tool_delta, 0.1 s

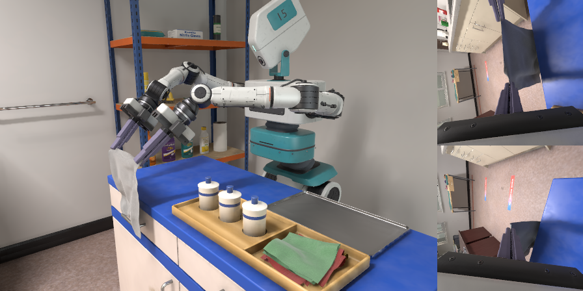R -350 257 1041, -48 69 -55, 56 72 42, 2. L -230 256 878, -69 68 -25, 56 72 41, 2. Base. Camera 404, 0 24 97, 100 1 0

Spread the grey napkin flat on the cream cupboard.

R504516513500501500498 L496517514500500500498 B500500500
